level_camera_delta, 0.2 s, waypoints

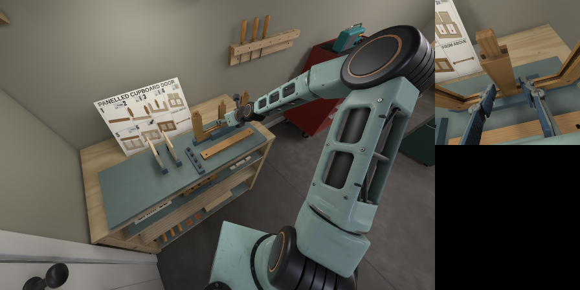R 31 570 619, -39 70 60, 84 -1 55, 56. Base. Camera 1524, 0 79 62, 100 0 0

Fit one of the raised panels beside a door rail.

R512477477499499499500 B500500500
